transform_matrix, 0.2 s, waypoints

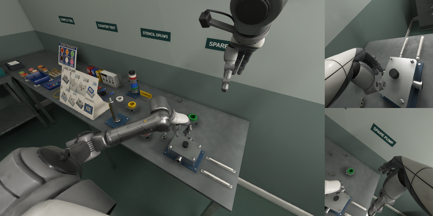R 558 74 508, 0 0 -100, 100 0 0, 104, tips 9 -10 133, 25 112 135, 7 113 135, -11 113 131. L 558 195 147, 2 -1 -100, -76 65 -2, 26, tips 16 -32 133, 25 -73 135, 7 -74 135, -11 -43 70. Base. Head 31 41. Camera 128 45 720, 64 39 -66, 52 -85 0
right matrix: 0.000 1.000 -0.002 0.558 1.000 0.000 -0.002 0.074 -0.002 -0.002 -1.000 0.508; gripper: 0.104; thumb: 0.009 -0.010 0.133; index: 0.025 0.112 0.135; middle: 0.007 0.113 0.135; ring: -0.011 0.113 0.131
left matrix: -0.651 -0.759 0.020 0.558 -0.759 0.650 -0.012 0.195 -0.004 -0.023 -1.000 0.147; gripper: 0.026; thumb: 0.016 -0.032 0.133; index: 0.025 -0.073 0.135; middle: 0.007 -0.074 0.135; ring: -0.011 -0.043 0.070
base: 0.000 0.000 0.000
head: 0.549 0.719

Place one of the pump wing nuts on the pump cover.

right matrix: 0.000 1.000 -0.003 0.558 1.000 0.000 -0.002 0.074 -0.002 -0.003 -1.000 0.508
left matrix: -0.767 -0.641 0.017 0.566 -0.642 0.767 -0.017 0.225 -0.002 -0.024 -1.000 0.140; gripper: 0.028; thumb: 0.015 -0.028 0.134; index: 0.025 -0.075 0.136; middle: 0.007 -0.074 0.136; ring: -0.011 -0.043 0.071
